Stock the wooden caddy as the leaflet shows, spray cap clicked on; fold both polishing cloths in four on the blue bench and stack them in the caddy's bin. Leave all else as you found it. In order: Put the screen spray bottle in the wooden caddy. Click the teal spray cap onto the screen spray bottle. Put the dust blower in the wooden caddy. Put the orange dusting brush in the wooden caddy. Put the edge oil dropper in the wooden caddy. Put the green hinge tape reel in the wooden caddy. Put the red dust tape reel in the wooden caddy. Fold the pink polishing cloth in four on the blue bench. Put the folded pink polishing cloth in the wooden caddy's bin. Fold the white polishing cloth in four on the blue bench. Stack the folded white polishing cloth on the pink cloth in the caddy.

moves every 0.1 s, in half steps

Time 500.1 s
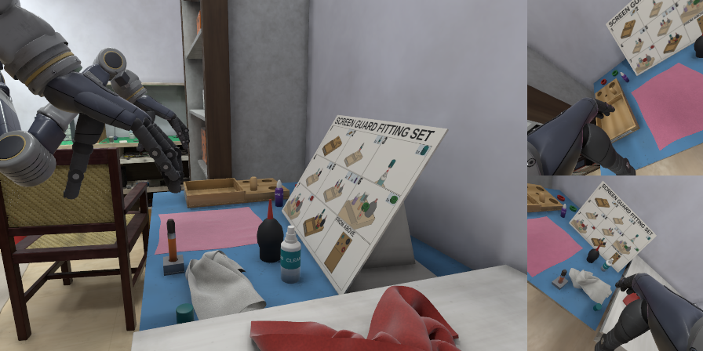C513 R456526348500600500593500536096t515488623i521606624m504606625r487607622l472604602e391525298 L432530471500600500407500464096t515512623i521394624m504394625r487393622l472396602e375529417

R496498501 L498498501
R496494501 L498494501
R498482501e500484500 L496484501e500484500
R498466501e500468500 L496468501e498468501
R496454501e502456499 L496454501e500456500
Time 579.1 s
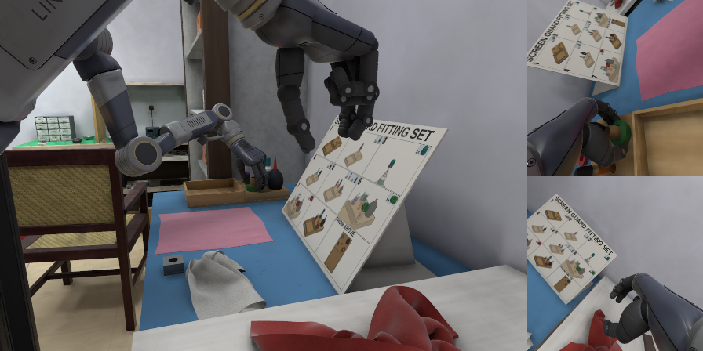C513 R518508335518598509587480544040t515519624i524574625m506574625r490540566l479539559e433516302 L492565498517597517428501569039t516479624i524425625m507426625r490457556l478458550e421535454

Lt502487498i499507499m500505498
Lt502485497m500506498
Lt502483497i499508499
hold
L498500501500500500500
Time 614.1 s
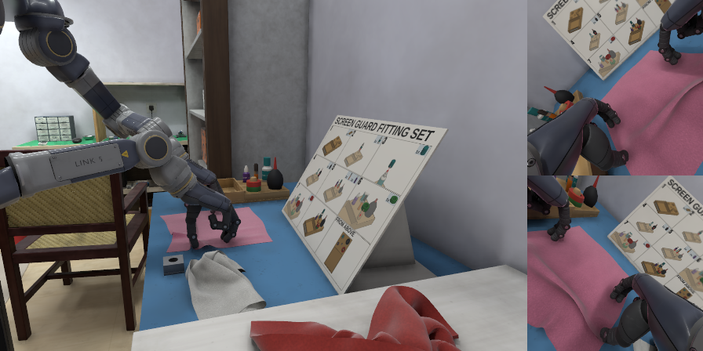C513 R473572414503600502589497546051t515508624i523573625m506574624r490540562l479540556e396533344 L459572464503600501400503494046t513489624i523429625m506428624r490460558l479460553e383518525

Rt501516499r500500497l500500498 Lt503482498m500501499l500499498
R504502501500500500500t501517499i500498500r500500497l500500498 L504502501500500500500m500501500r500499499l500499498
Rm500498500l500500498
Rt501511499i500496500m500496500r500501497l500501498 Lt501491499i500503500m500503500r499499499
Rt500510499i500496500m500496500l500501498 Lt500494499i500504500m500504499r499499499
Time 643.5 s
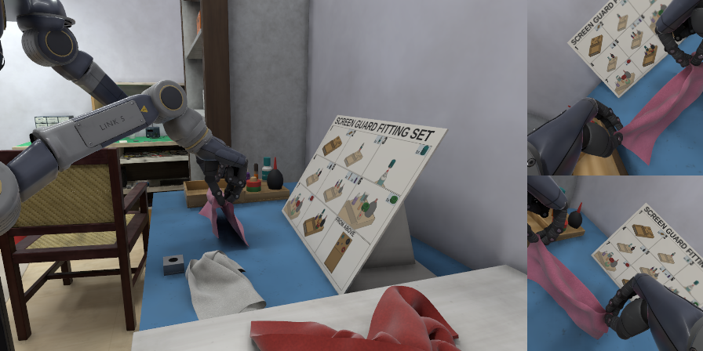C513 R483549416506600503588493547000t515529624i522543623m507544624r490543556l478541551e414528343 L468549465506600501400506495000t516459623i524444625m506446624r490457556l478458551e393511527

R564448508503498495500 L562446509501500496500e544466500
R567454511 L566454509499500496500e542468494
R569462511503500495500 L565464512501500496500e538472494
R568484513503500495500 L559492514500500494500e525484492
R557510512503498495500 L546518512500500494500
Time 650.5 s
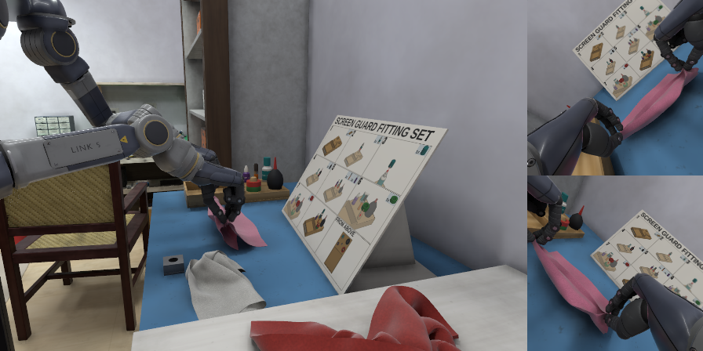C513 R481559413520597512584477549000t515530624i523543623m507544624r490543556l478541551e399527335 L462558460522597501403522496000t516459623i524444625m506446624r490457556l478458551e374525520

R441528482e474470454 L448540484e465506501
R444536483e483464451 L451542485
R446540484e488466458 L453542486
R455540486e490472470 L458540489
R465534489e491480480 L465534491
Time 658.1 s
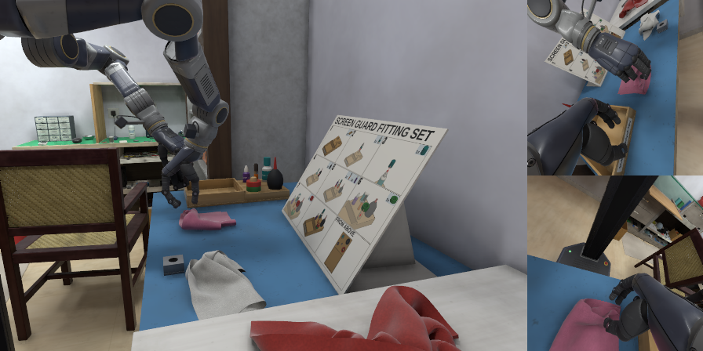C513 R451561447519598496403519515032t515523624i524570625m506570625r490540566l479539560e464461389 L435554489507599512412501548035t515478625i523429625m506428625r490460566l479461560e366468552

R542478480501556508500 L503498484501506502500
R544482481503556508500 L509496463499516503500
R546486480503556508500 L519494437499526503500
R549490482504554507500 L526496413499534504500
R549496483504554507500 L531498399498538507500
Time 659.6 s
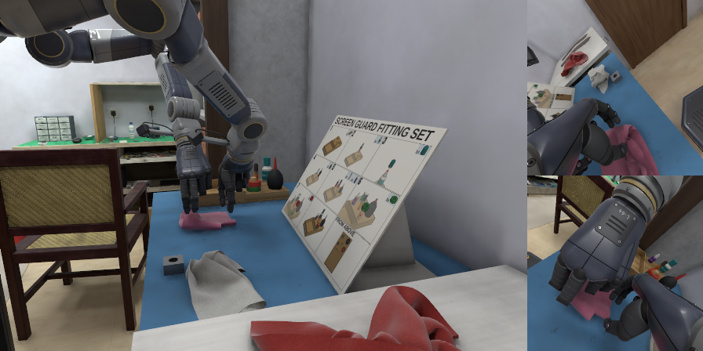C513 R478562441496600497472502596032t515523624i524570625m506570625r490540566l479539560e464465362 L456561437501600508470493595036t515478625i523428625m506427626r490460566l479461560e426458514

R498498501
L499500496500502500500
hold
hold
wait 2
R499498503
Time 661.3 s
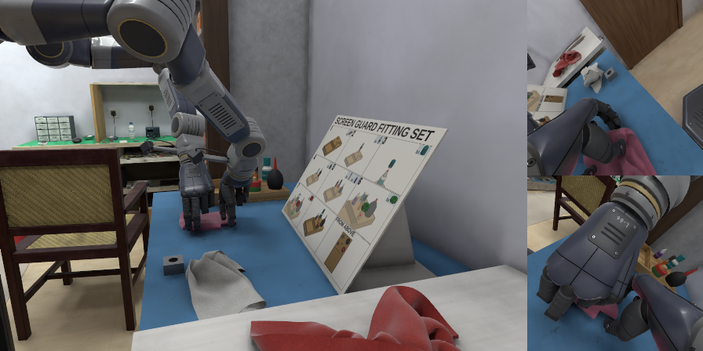C513 R478571441497600498472502596034t515522624i524571625m506572625r490540566l479539560e464473363 L457570434502600508472493596025t515471624i523431625m506432625r490460565l479461559e427470512

R496510501t500501500 L497510499t500505501i500498500m500498501
Rt501505499i500498500m500498500r500500499l500500499 L499504498t500502501i500499501m500500501r500500502l500500502
R499502503t500503500i500498500m500498500r500501500l500499500 L499502498t500494499i500503500m500504499r500499498l500500498
R497502505t500503500i500499500m500499500r500501500 Lt501488497i499506499m500506498r500500497l501500497
R497502503t501506499i499498500m500498500r500500498l500500498 L499502498t501492498i500504499r500500497
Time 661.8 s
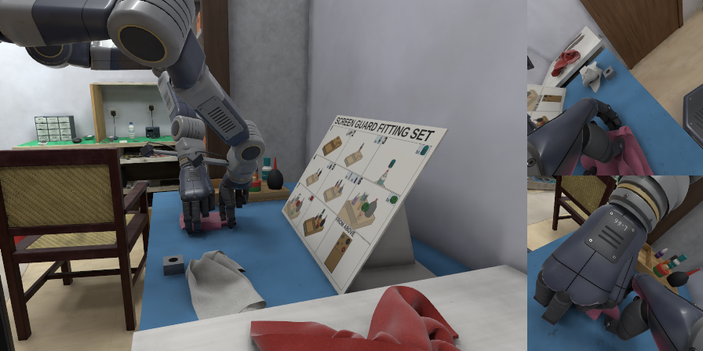C513 R478573442498600498472501596028t515526624i524569625m506569624r490541566l479539560e464474364 L457572434502600508472493596017t515467623i523434625m506435624r490459564l478461558e427472511

R497502503t500499500i500501500m500501501r500499500l501500500 L499500496t501491498i499505499m500505499r500500497l501499498
R497502505t500504499i500498500m500499500l500500499 L499500496r500500497l501500498
R497502505t501508498i500496499m500496499r500501498l500501498 L499500496i500503500r500500497l500500498
Rt501513497i499495499m500495499r500500497l501500497 L499500496t500496499i500503499m500503499r500500497l500500498
R497502503r500500497l501501497 L498500494t500495499l500500498
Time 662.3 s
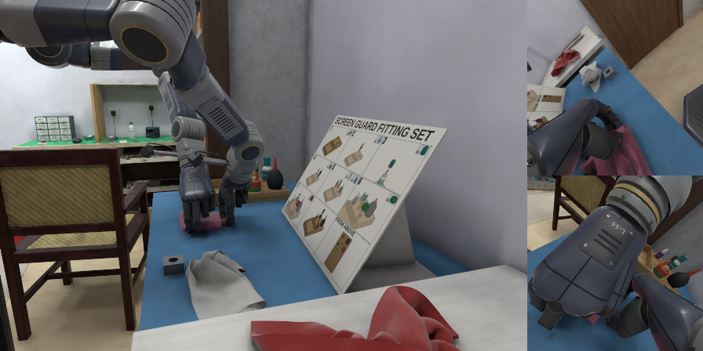C513 R478573443497600498472501596014t516535622i523564624m506564623r490541563l479539557e464474365 L458573433502600508472493596006t516460621i523439624m506440623r490460560l479460554e428472511

R497500503t500507499i499496500m500497500r500500497l501501498 L498500494i500503499m500503499r500499497l500499498e505496490
R497500505t500505499i500497500m500498500r500500497l500500498 L501500496l500499498e504496492
R497500505t500505499i500497500m500497500l500500498 L501500496m500503500e499506498
R497500505t500504499i500497500m500497500r500500497l500500498 L499500496t500495499i500503500r500499499l500499499
R497500505t500504499i500497500m500497500l500501498 L499502496l500499499
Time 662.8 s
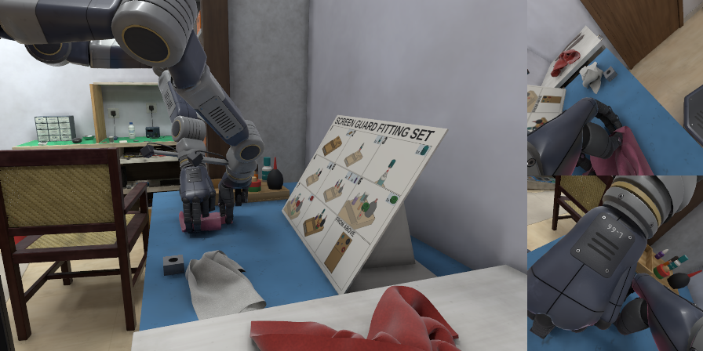C513 R478573444497600498472502596003t516542621i523559624m506560623r490540559l479540554e464474366 L458573432502600508472493596002t516459622i523441624m506442623r490459557l478459552e429471509

R495500504t500504499m500497499r500501498l500501498 L498500494t500494498i500503500m500503499r499499499
R495500504i500498500r500501498 L498502494i499504499r499499499
R497500503t500505499i500498500m500497500l500501499 L498502494t501493498
R497500503i500498500r499501499l500501499 L498502494r500499500
Ri500498500r499501499
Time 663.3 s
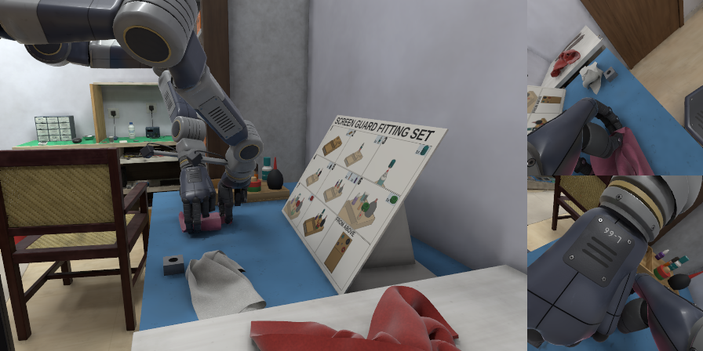C513 R477573445498600497472502596000t516542622i523557624m506557623r490541557l478541551e464474367 L458573431502600508472493596002t516460622i523442624m506444623r490458556l478458551e429471508

Rt500506498i500497499m500497499 Lm500503499
Rr500502499 Lt501492497i500504499
Ri500497499
hold
Lt501491497
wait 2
Rt501511496i499495498m499495498 Lt501487495i499506498m499505498e494520508
Ri499494498 Lt501486495e484542522
Rt501512496 Le475558532
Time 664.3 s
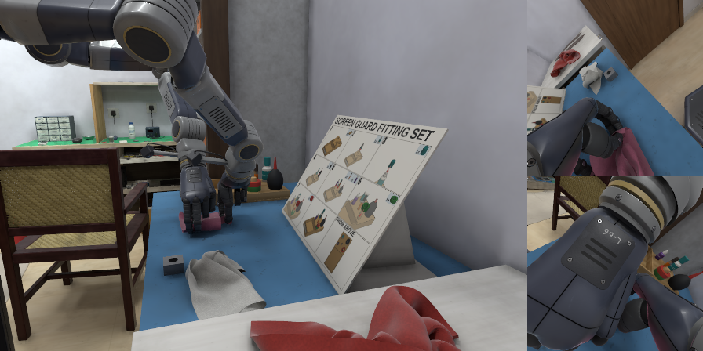C513 R477573445498600498472502596000t516543622i524556624m506556623r490543556l478542551e464474367 L458572431502600508472493596000t516459622i523443624m506445623r490457556l478458551e428474510

Rm500495498 Lt501486495i499506498e470570529
Rt501512495i498493498 L497502497m500505498e464578525
Rm500494498 Lt502486495e460582520
Le458582512
Ri499492497 Li499507498e455580505
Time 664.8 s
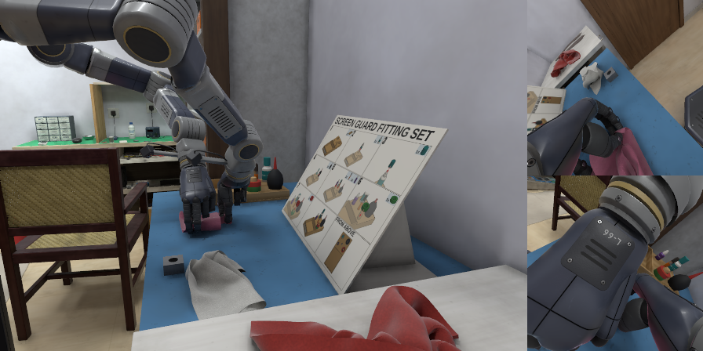C513 R477573445498600498472502596000t516543622i523556624m506555624r490543556l478542551e464474367 L458572431502600508472493596000t515459623i523443624m506446623r490457556l478458551e418494517

R500502500t502513495 Lt502485495e454578494
Lt502485494e453578486
Rm499494497 Lm500506497e453574480
Li498508497e455570473
Lt502484494e454566465
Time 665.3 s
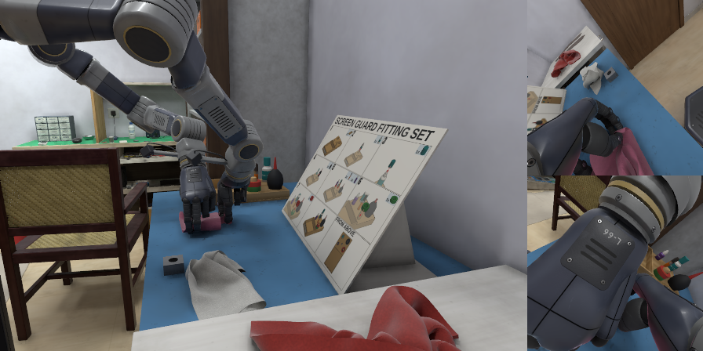C513 R477573445498600498472502596000t516543622i524556624m506555624r490543556l478542551e464474367 L458572431502600508472493596000t516459623i523443625m507446623r490457556l478458551e406513513

R500496500m500494497 L496500499e458558463
R498476507503500501500 L494480513502498499500i499508497e470532487
R496450514506500500500 L491454528503496497500
R497422522509502501500 L489428544503496497500
R494408532509502501500 L488414553503494497500
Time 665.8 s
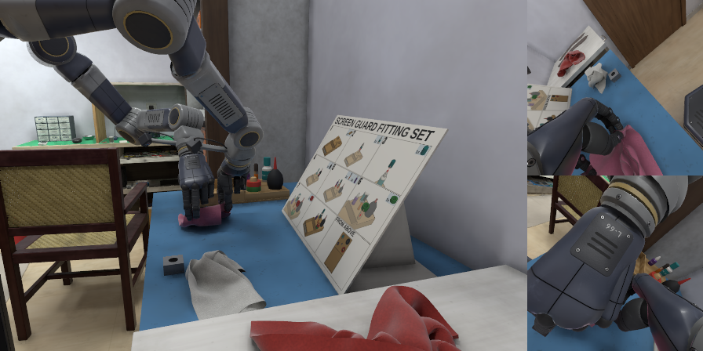C513 R477563448497600502472497596000t516544622i524556624m506555624r490543556l478542551e464468365 L457563437503600509470492595000t516456623i523444625m507445624r490457556l478458551e398520513

R496406539509502501500 L488410557505494496500
R496408546511500502500 L491410560506494498500e499468540
R497416554511500502500 L493416566504494499500e499464542
R496424563509502503500 L493422572506494498500
R496436575509502503500 L491432579506494498500
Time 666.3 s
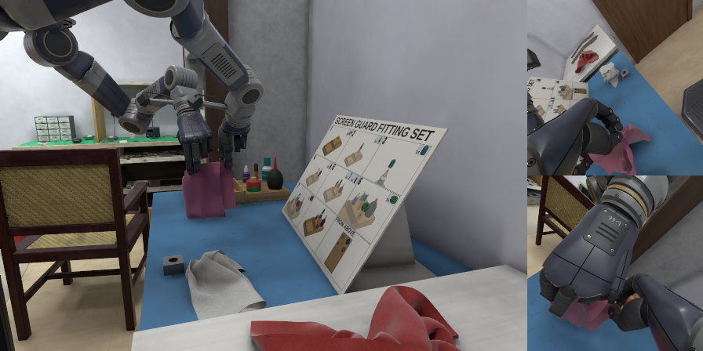C513 R476539463495599511474488596000t516544622i524556624m506555624r490543556l478542551e464456368 L455540454506599513464489593000t516456622i523444625m507446624r490457556l478458551e395513524

R495446584511502502500 L491442587506494498500
R490462590511502501500 L490456596506494498500
R488472595511502501500 L489468599506494498500
R486484597511502501500 L488480601504494499500e448486534
R484492598511502501500 L486488602506494498500
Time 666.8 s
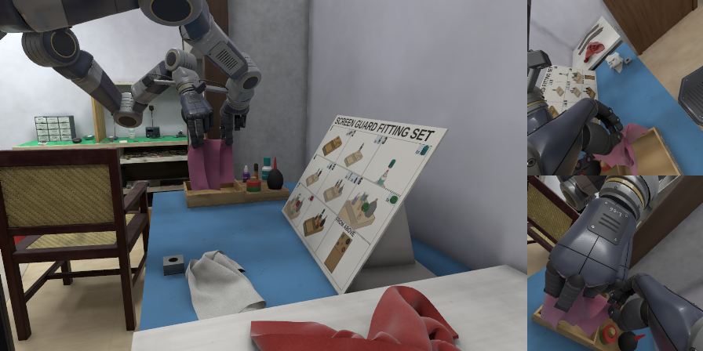C513 R474529489494598521475478594000t516544622i524556624m506555624r490543556l478542551e464458385 L453529481507598518458487590000t516456622i523444625m507446624r490457556l478458551e384508534

R482496597511502501500 L482496603506494498500
R477502594511502502500 L478500603506494498500
R474510593513502502500 L474510599506494498500
R474518587513502500500 L474518593506494498500e442504505
R479522568508502499500 L478524573504496499500e454504501
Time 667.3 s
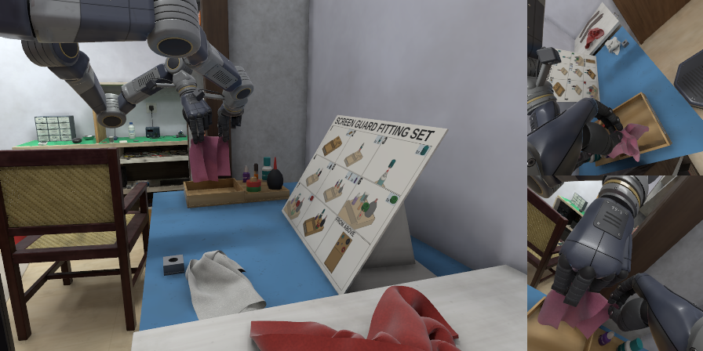C513 R468531516492595530477468592000t516544622i524556624m506555624r490543556l478542551e459468406 L447530510508597523453484587000t516456622i523444625m507446624r490457556l478458551e367509537

R486524545506502500500 L483522550504498499500e468506498
R492514520 L491514524
R497502503504500499500
hold
hold
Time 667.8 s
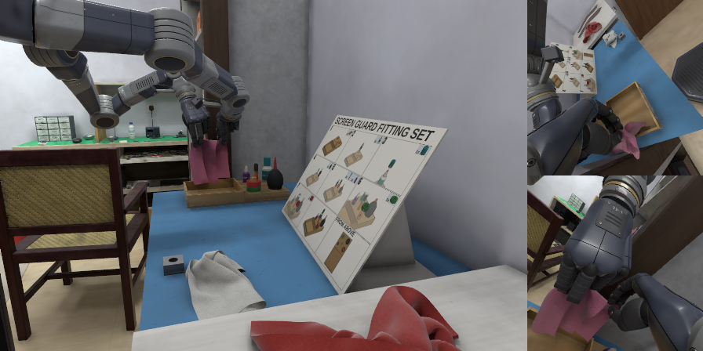C513 R466534523492594534478465591000t516544622i524556624m506555624r490543556l478542551e455473412 L445534517508597524452483586000t516456622i523444625m507446624r490457556l478458551e362510537

hold
hold
R498500494
R497498492 L499498496
R498498494
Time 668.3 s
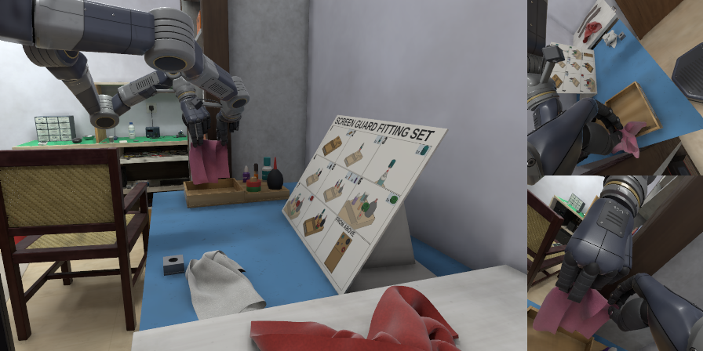C513 R466534522492594534478466591000t516544622i524556624m506555624r490543556l478542551e456473412 L445534517508597524452483586000t516456622i523444625m507446624r490457556l478458551e362510537

hold
hold
hold
hold
hold
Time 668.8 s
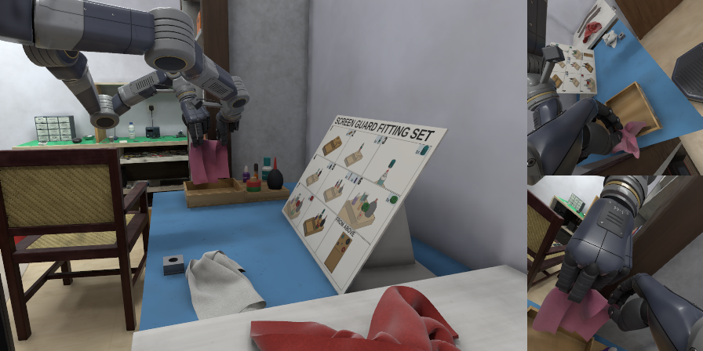C513 R466534522492594534478466591000t516544622i524556624m506555624r490543556l478542551e456473412 L445534517508597524452483586000t516456622i523444625m507446624r490457556l478458551e362510537

hold
R500516487 L498516488
R501536478 L497536480
R503544472 L501544472
R506544466500500500500 L504544467
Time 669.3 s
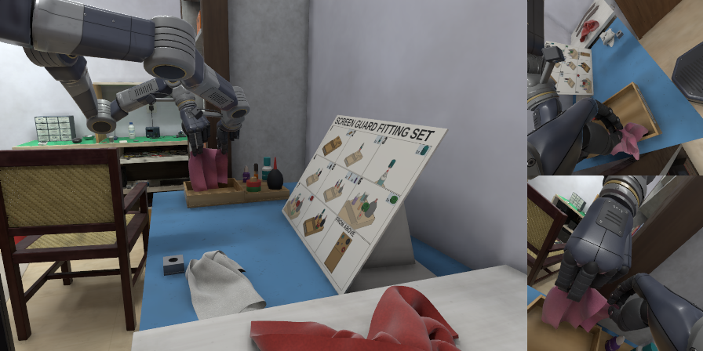C513 R467542518492594534478466591000t516544622i524556624m506555624r490543556l478542551e456477409 L445542513508597524452483586000t516456622i523444625m507446624r490457556l478458551e361514534

R507542464494500500500 L507544464497502499500
R507540464489498498500 L507542464493504498500
R509538463484498495500 L507540464491504497500
R509538463477498495500 L509540463489506498500
R509536463477498493500 L511540463489508498500e503516484
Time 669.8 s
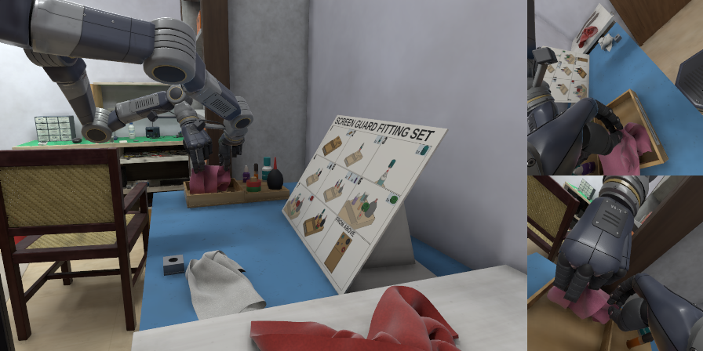C513 R470553509494598521476478594000t516544622i524556624m506555624r490543556l478542551e457478408 L448553504510598517455489589000t516456622i523444625m507446624r490457556l478458551e361521527

R509536463477496493500 L511538463488508496500
R511536463477498493500 L511538463486508496500
R509536463477498493500 L510538461487508498500
R509536463477498493500 L510538461487508498500
R508536461477498495500 L510536461487508498500
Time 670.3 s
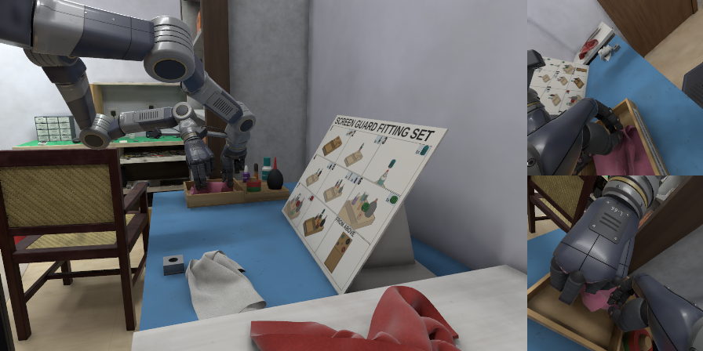C513 R473565497501600497473503596000t516544622i524556624m506555624r490543556l478542551e455477412 L451565492514599502463503593000t516456622i523444625m507446624r490457556l478458551e362525522

R507532466479498494500 L507534466489508498500
R505528471482498496500 L507528470491508497500
R502514482489498498500 L504516482
hold
R499498496499500498500
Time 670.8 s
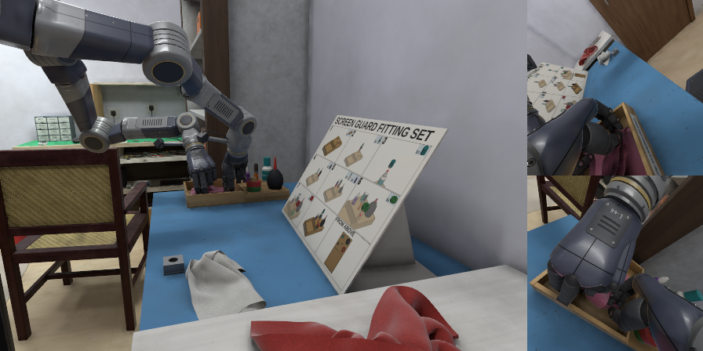C513 R475570492503599486472514595000t516544622i524556624m506555624r490543556l478542551e453478415 L453570487515599496467509594000t516456622i523444625m507446624r490457556l478458551e364528519

hold
hold
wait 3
R497498499t501511496i498493498m500495498r500500501l500500501 L497498499t501489495i499507498m499506498
R496496501t500503499i499497500m500499500r500499502 L496496501t500497498i499503499m499501499r500501504l500500502
Rt500493502i500502501m500503501r500498505l501498505 Lt499507501i500498500m500496501r500502508l501503505
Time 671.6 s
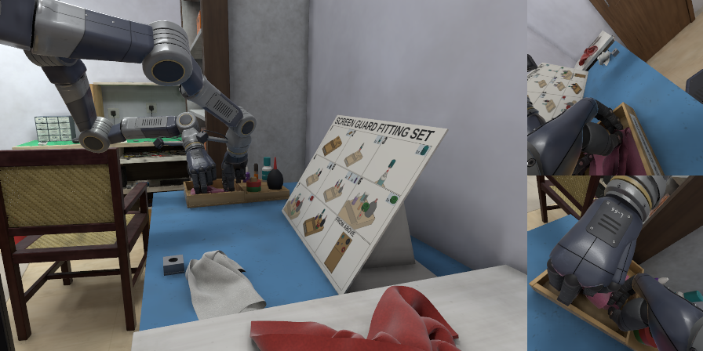C513 R474569493504599486472515595000t516543623i524556625m506555624r490543557l478542552e453478415 L453570487515599496466509594000t516457622i523444625m506446623r490458558l478458552e364528519

R497492499t499490502i500504500m500505501r500497508l501497507 L499494498t499509502i500496501m500494502r500501506l501503507
R501474496t499490502i500505500m500505501r500498507 L499476496t499510502m500494502
R504452494t500494501i500503501l500499504 L496452493m500497501r500500502l500500504e506486517
R512430492t500498500i500501500m500501500r500500502e516462480 L489428487500500500500t500502500r500500502e506482523
R520418489 L485418480
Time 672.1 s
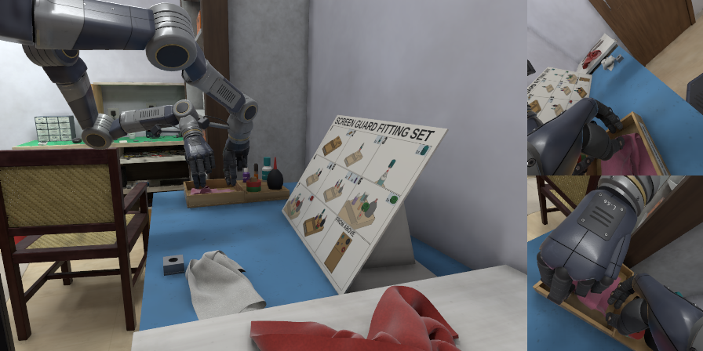C513 R477558492504599486472514595012t515533624i524560625m506560625r490540565l478539559e455471412 L451558486515599496466509594012t515467624i523440626m506440625r490459565l478461559e364525522

R521428487r500500501 L485430480r500501501
R515448489 L487450481r500501501
R506474494 L494474487
hold
hold
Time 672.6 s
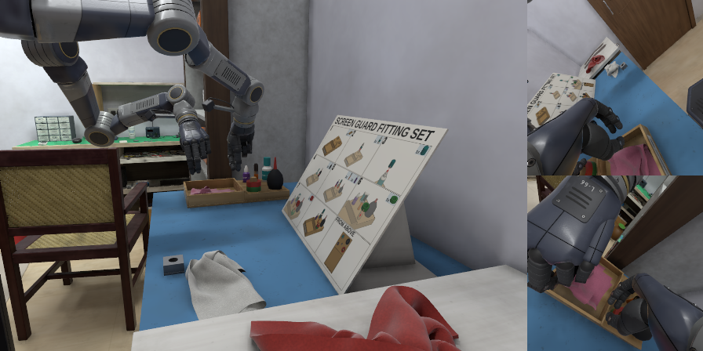C513 R480549490504599486472515595012t515533624i524560625m506560625r490540566l478539559e457465409 L450549483515599496466509594012t515466624i523440626m506440625r490460566l478461560e365524524

hold
hold
Lt499505502i500493502m500504497
Lt499518503i498478503m499514485
Lt500534501i496465500m499518467
Lt501538497i493464496m499510459
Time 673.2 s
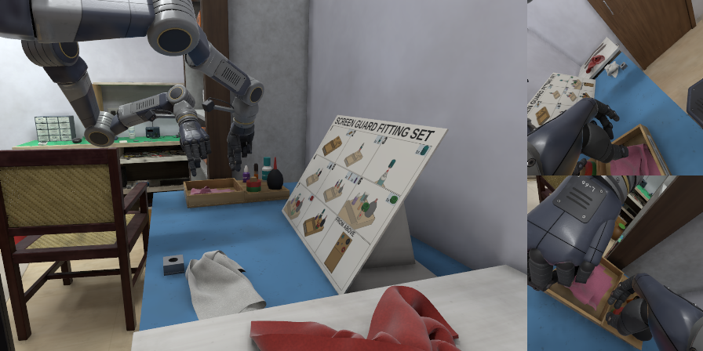C513 R480549491504599486472515595012t515533624i524560625m506560625r490540566l478539559e457465409 L450549483515599496466509594032t514483627i522419629m505454609r490460566l478461560e365524524

Lt501529496i495475495m501502467
L497498499i495488497m501499482
Li498496499m501500493
hold
hold
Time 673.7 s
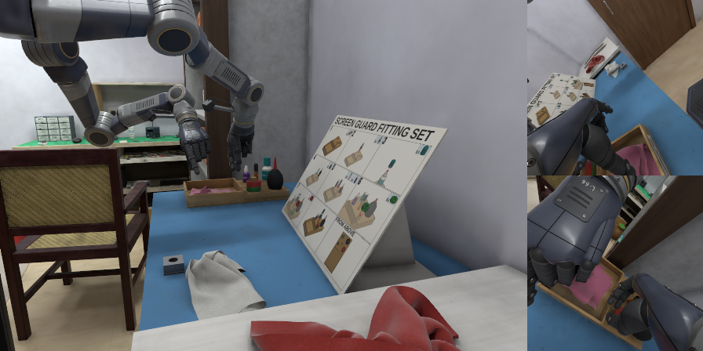C513 R480549491504599486472515595012t515533624i524560625m506560625r490540566l478539559e457465409 L449549483515599496466509594072t515512623i515394624m506456574r490460566l478461560e365524524

L499500509501482502500t500491501i500504501
L500502519503462501500t500483502i500512502
L500504525503450501500t500485501
L499504528503446503500t500488500i500514500e467518471
L499506530504444505500t500490500i500511500e473518469
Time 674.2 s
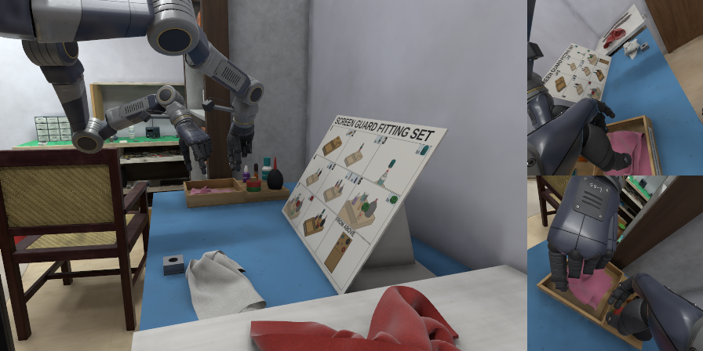C513 R480548490504599486472515595012t515533624i524560625m506560625r490540566l478539559e457465409 L450550490512599503432506573045t516494625i515410625m506456574r490460566l478461560e358528518

L500508532504442505500t499494500i499511500e479522463
L500508532503442503500t500494500i500505500e483524457
L499510530503442503500i500505500e489522455
L501512529504442505500t500497500i500504500
L501512527502442506500t500499500i500503500
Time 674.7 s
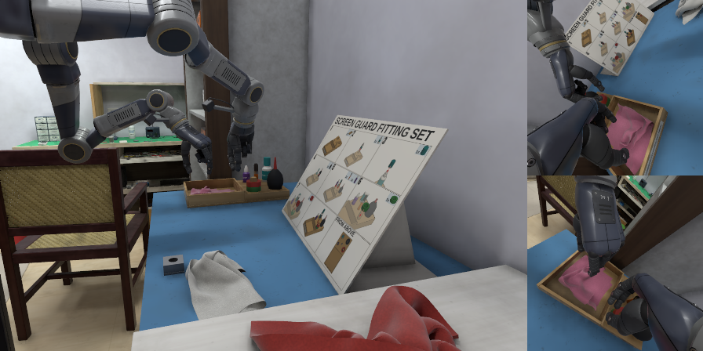C513 R480549490504599486472515595012t515533624i524560625m506560625r490540566l478539559e457465409 L450553498505599510405501531034t515487625i515420626m506456574r490460566l478461560e354534506

L499512530501442504500t500492499i500509499m500500498r500500499l501500498
L499514530501442504500t500499500i500503500m500500499r500500501l501500500
L499518528501442504500i500498500m500500501
L501520527499444504500m500500501r500500501l500500501
L501520527499444504500i500497500m500500501
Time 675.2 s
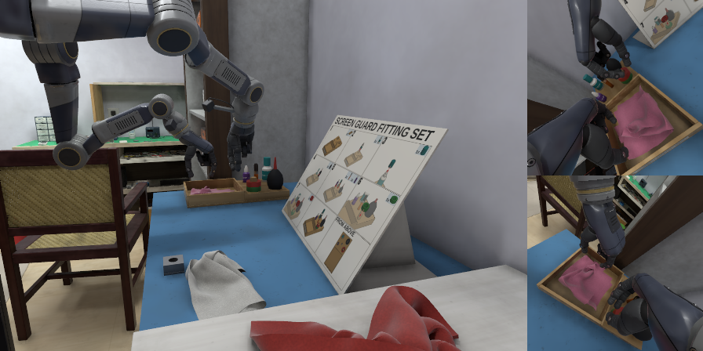C513 R480549490504599486472515595012t515533624i524560625m506560625r490540566l478539559e457465409 L450558508494599509404497471031t515485625i515421625m506456574r490460566l479461560e356538496

L500524525499446504500
L498532526501464502500
L498534524501484502500e497500499
L498522513e497498503
L499506503e499498503
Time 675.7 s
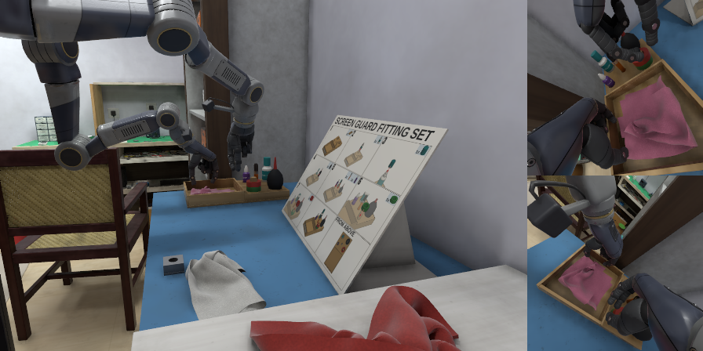C513 R480549491504599486472515595012t515533624i524560625m506560625r490540566l478539559e457465409 L450565513490599506414495450031t515485625i515421625m506456574r490460566l479461560e358538495

Le499500503
hold
L499500498
L499510498501498497500
L499522498
L497522497501498497500
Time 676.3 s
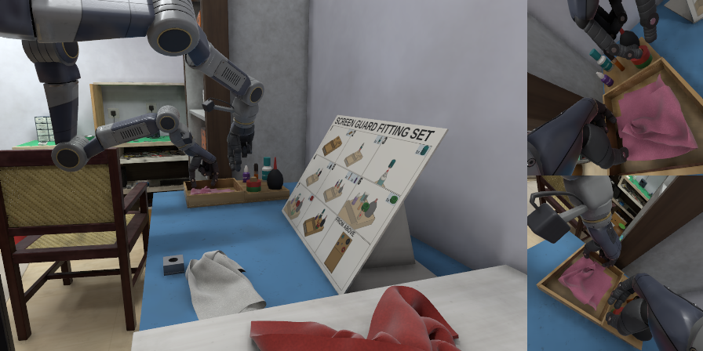C513 R480549491504599486472515595012t515533624i524560625m506560625r490540566l478539559e457465409 L450568513491599507414496449031t515485625i515421625m506456574r490460566l479461560e357539492

L497516499
L499510498
L497506499
hold
hold
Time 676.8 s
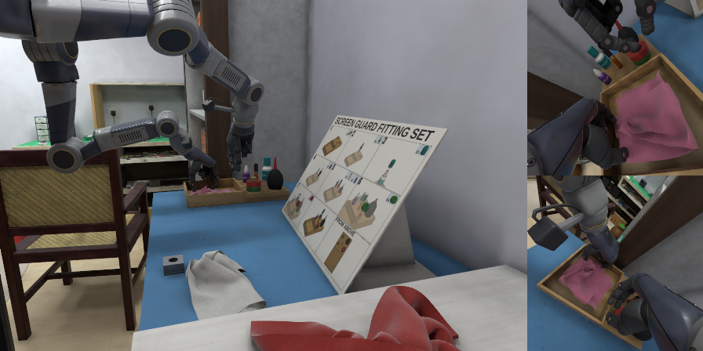C513 R480549490504599486472515595012t515533624i524560625m506560625r490540566l478539559e457465409 L450570513492599507414497449031t515485625i515421625m506456574r490460566l479461560e356539488

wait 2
L497504499t500503500i500497500
L499504498
L501504497501502502500t500504500i500495500
L502504499501504502500i500493501
L502504499500504500500t500503500i500493501
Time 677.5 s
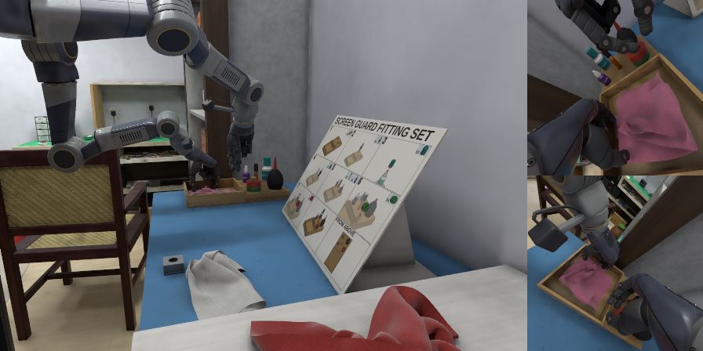C513 R480549490504599486472515595012t515533624i524560625m506560625r490540566l478539559e457465409 L451570514492599508413498450036t515489625i515419625m506456574r490460566l479461560e357539489

L503504501498504501500t500503500i500491500
L502504499499504503500t500503500i500491500
L502506499501504502500t500503500i501490499
L502504499t500504500i501491499
L502504499498504501500i501492499
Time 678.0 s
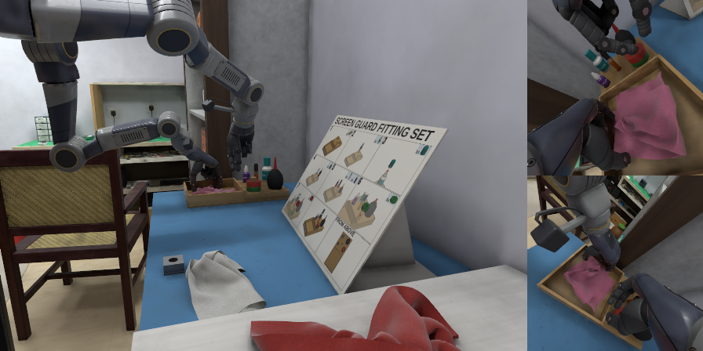C513 R480549490504599486472515595012t515533624i524560625m506560625r490540566l478539559e457465409 L452571514493599509412498453045t515493625i515409625m506456574r490460566l479461560e357539491

L502504499t500505500i501493500
L502502499t500503500
L502502499499502503500t500504500i501496500
L502502499499504503500
L502504499i501500500
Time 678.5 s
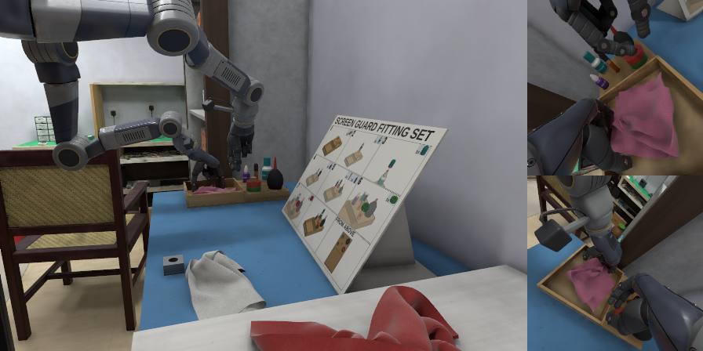C513 R480549490504599486472515595012t515533624i524560625m506560625r490540566l478539559e457465409 L453571514493599508411497455055t515499625i515402625m506456574r490460566l479461560e357538494

Li501501500
Li501502500
Li501503501
L497502499i501504501
Li501504501
Li500505501
Lt500501500
L499502498495500510500
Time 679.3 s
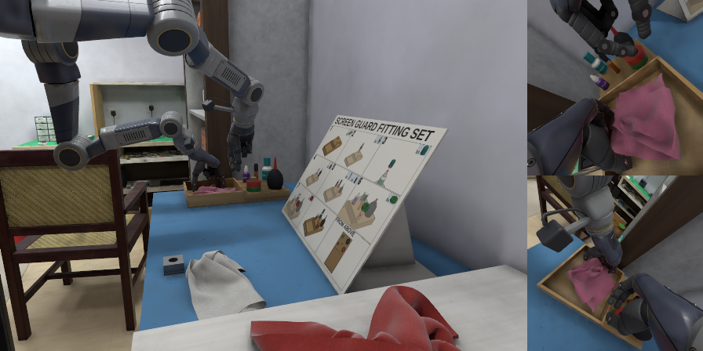C513 R480549490504599486472515595012t515533624i524560625m506560625r490540566l478539559e457465409 L454571514493599508410497456054t515499625i515404625m506456574r490460566l479461560e358538494

L503498501491498518500t500499500i500505501
L505498503490498520500t500496500i500507501m500500499r500500499l500500499
L505498503490500520500t501489500i501512501m500500497r500500497l500500497
L503502503493500517500t501484500i501518501l501500497
L501504502494500513500t500486500i501518500m500500497r500500497
